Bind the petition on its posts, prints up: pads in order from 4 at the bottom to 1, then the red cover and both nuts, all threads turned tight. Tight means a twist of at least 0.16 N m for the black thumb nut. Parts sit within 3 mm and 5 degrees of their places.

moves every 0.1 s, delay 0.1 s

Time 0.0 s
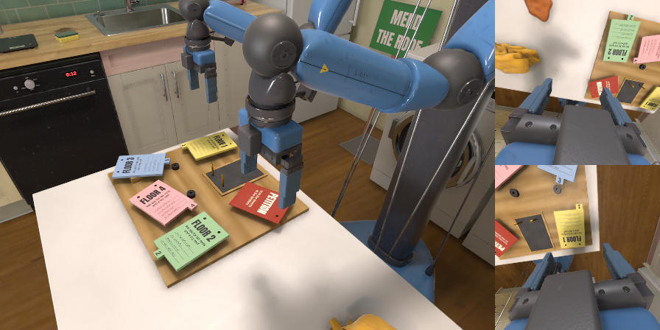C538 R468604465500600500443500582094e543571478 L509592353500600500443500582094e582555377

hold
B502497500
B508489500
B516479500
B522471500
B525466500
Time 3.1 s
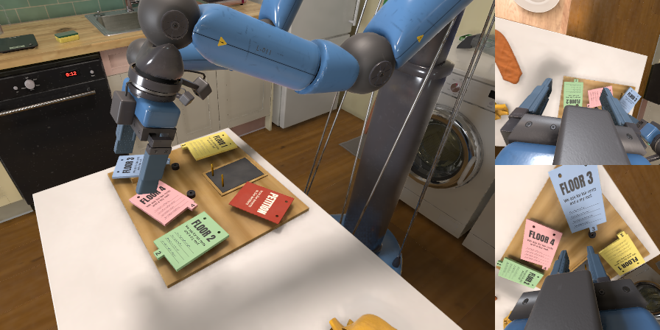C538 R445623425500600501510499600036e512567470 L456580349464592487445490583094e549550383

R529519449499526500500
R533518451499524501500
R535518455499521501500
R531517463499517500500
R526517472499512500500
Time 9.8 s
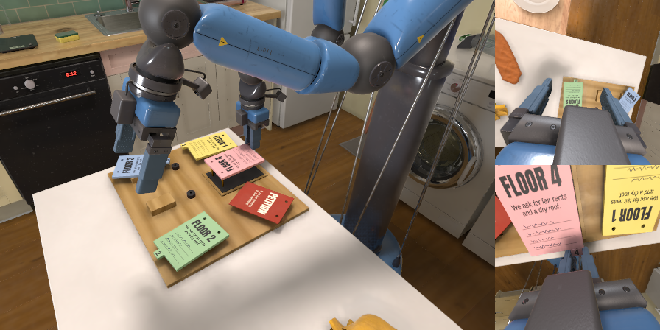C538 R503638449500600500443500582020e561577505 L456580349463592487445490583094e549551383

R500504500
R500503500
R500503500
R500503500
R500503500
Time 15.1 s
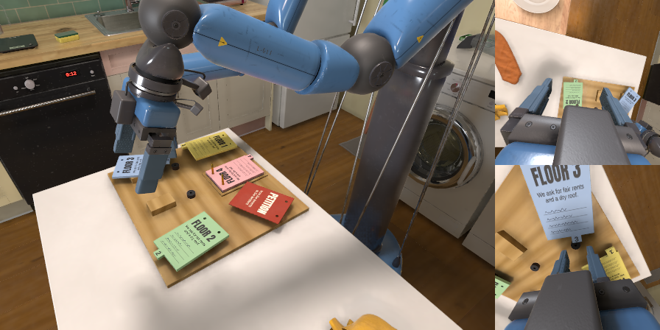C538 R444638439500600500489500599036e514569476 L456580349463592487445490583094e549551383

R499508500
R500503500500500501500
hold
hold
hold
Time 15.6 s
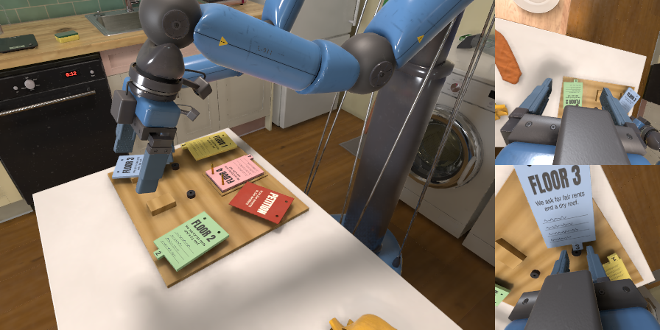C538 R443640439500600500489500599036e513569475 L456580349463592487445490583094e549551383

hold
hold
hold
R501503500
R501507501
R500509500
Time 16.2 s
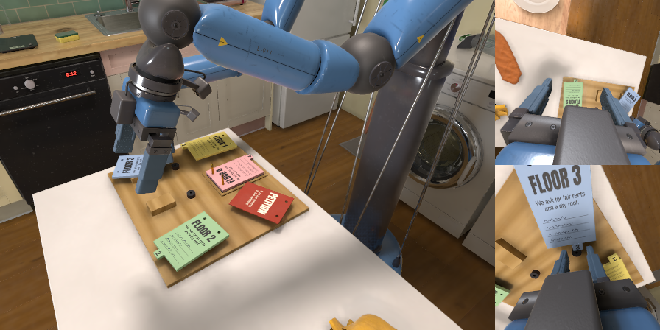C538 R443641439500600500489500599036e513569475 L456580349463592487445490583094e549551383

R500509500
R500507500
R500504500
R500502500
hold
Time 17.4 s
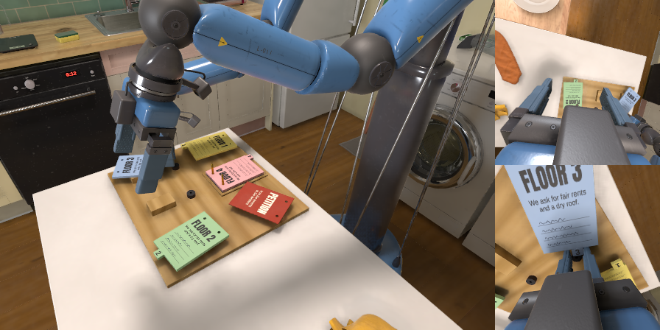C538 R443646439500600500489500599020e513568475 L456580349463592487445490583094e549551383

hold
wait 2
R501488500
R504477501
R520474501500496500500
R541477503500492500500
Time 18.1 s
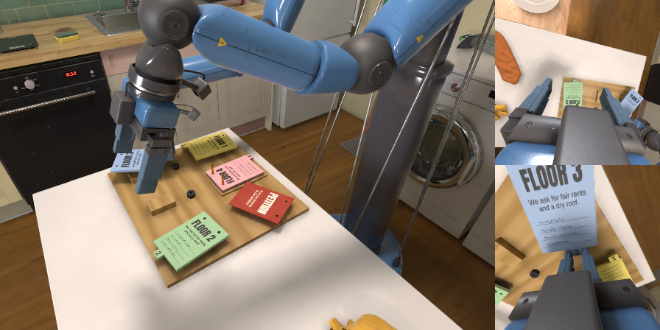C538 R445639440500600500489500599020e514569476 L456580349463592487445490583094e549551383

R554486504500488500500
R561495504500486500500
R563500504500484500500
R562501505500483500500
R561501505500484500500
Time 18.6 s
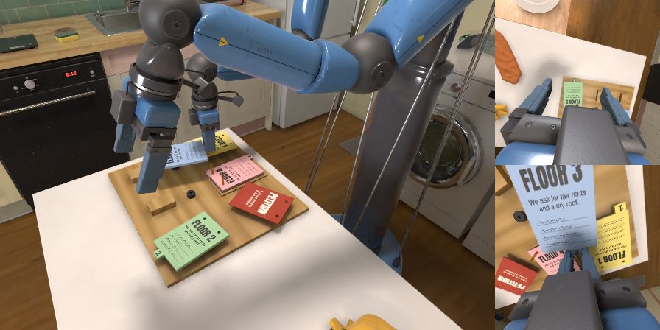C538 R476634442499600500464500593020e539577487 L456580349463592487445490583094e549551383

R560501504500486499500
R553501504500489499500
R544502503500492500500
R529505502499495500500
R515507501499497499500
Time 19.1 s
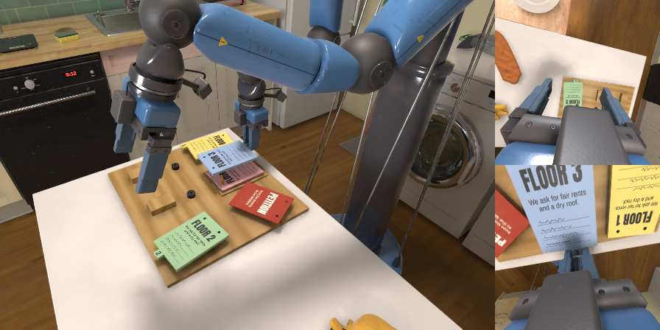C538 R504635444499600500444499583020e557577502 L456580349463592487445490583094e549551383

R506505500
R502502500500500500500
hold
R500500500
hold
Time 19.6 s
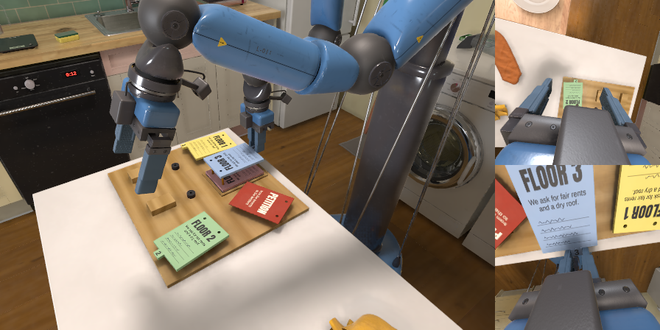C538 R507637445501600500443500582020e559577505 L456580349463592487445490583094e549551383

hold
hold
hold
R500499500500499501500
R501499500500498501500
hold
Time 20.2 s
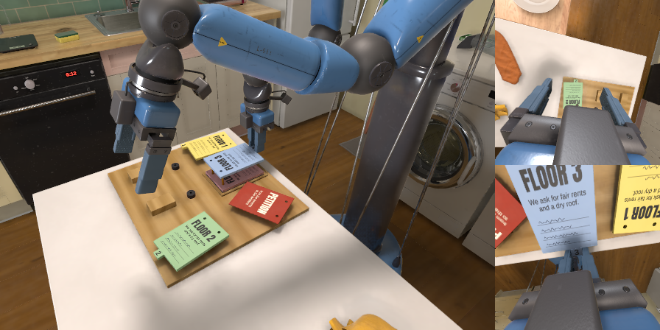C538 R506637445500600500442500582020e559577505 L456580349463592487445490583094e549551383

R500499501499499500500
hold
hold
hold
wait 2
R501501500
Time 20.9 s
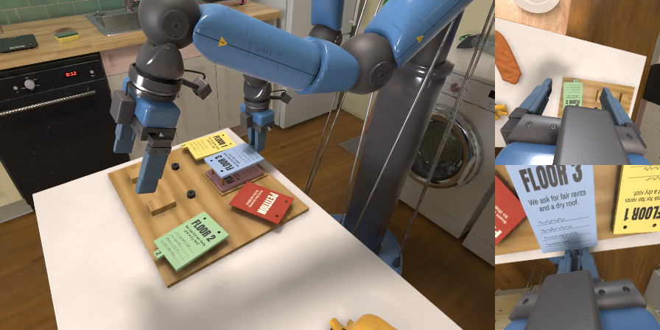C538 R507637445500600500441500581020e559577505 L456580349463592487445490583094e549551383

R501502500
R500503500
R500504500
R500504500
R500504500
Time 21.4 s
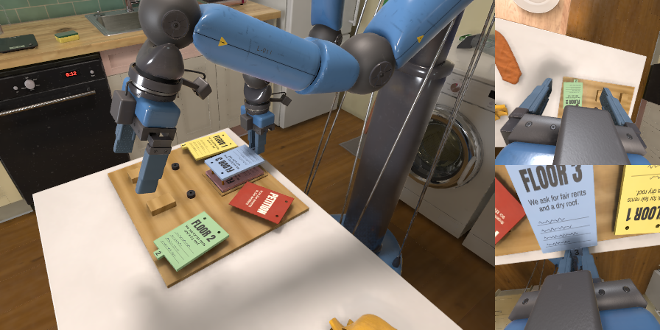C538 R507639445500600500441500581020e559577505 L456580349463592487445490583094e549551383

R500504500
R500503500
R500502500
R500502500
hold
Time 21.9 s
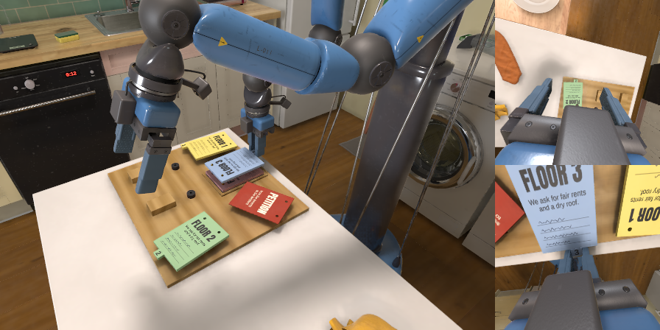C538 R507641445500600500441500581020e559577505 L456580349463592487445490583094e549551383

R500500500
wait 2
R500505500
R500511500
R500511500
R500508499
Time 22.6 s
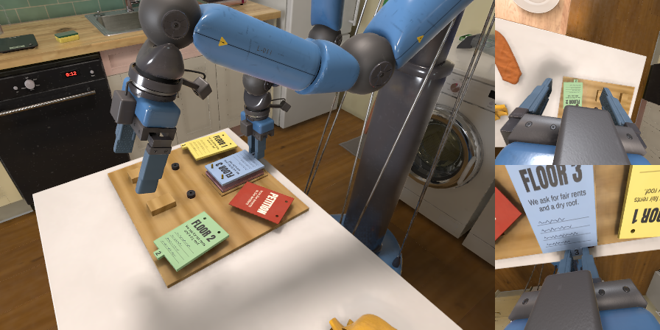C538 R507644445500600500441500581020e559577505 L456580349463592487445490583094e549551383

hold
R501500500
hold
hold
R500500500500500500516
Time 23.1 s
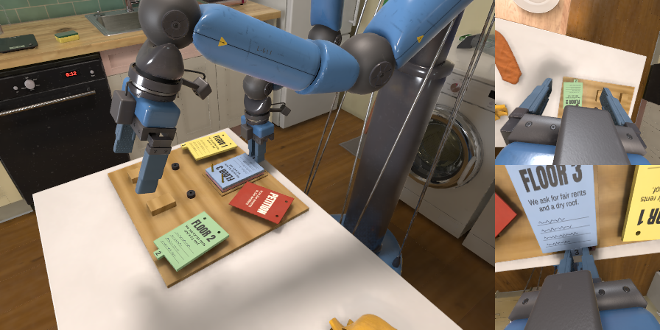C538 R507646445500600500441500581020e559577505 L456580349463592487445490583094e549551383

hold
hold
R500499500
hold
hold
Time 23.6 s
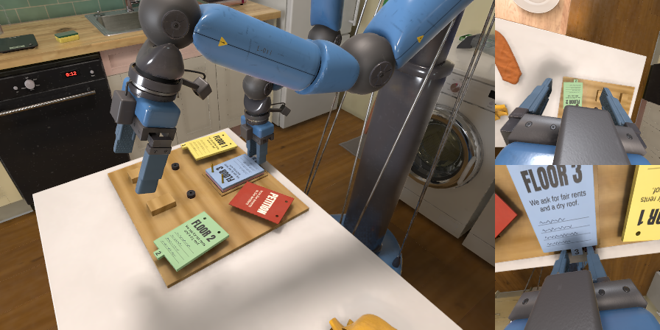C538 R507646445500600500441500581036e559577505 L456580349463592487445490583094e549551383

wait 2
R500488500 L496487499
R498476497500500501500 L492473497
R489471483499499502500 L487458495
R478473466498499503500 L484448494
R471479455497499503500 L484448494
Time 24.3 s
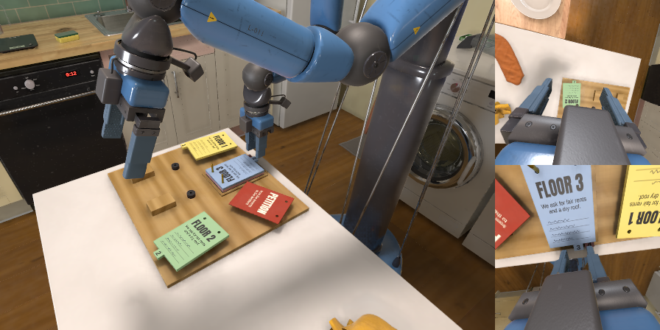C538 R505638441498600499441500581036e557577503 L453569348463592486445490583094e544544381

R467485450497499504500 L485455494
R466488448497498505500 L489467495
R467488448496498505500 L494478497
R468487448495498506500 L498489499
R467487448495498506500
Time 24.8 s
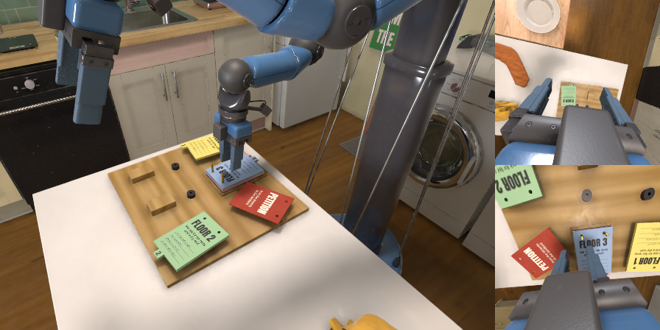C538 R487629414491599493439500579036e540577482 L446547345464592487445490583094e535529378

R467487448495498506500
R467487448495498506500
R467487448496498505500
R466487448496498505500
R467487449496498505500
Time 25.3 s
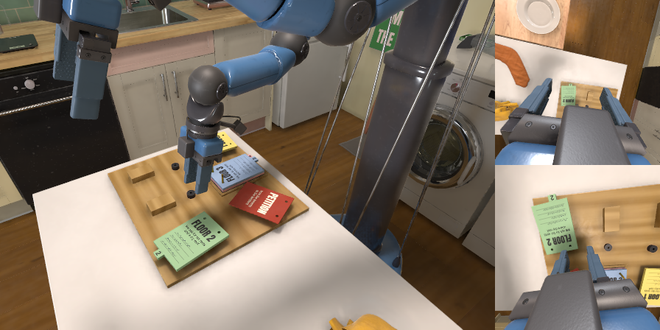C538 R469622384481597484436500577036e526568459 L446546345463592487445490583094e534528377

R469488451496498505500
R473489458497499504500
R479491466498500502500
R486495478498500501500
R492497488
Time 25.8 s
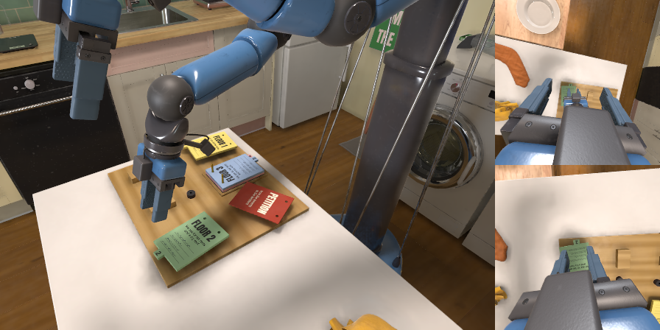C538 R453616359475594479434499575036e512549438 L446546345463592487445490583094e534528377

R497499496
hold
hold
R500500500
hold
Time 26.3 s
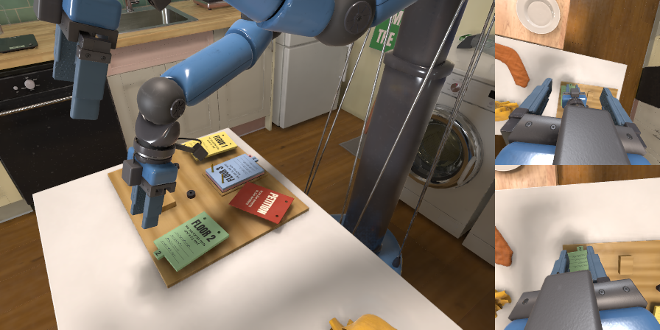C538 R451615356474594477434500575036e510544434 L446546345463592487445490583094e534528377

hold
hold
R500501500 L501502501
R501507500e500508500 L501507501e500508500
R501514500e501518501 L500514501e499515500
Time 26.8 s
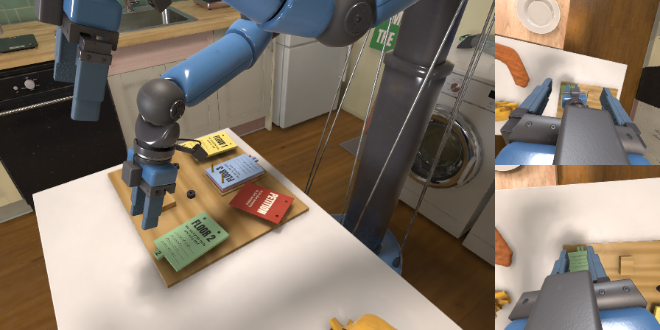C538 R451617356474594477434500575036e510545434 L446548345463592487445490583094e534530377

R500522500e500521500 L500521500e500520500
R499526500e499519499 L499526499e501523500
R499524500e499519499 L500525499e501522500
R500521500e500520500 L501521500e500521500
R501519500e500521500 L501519501e500520500
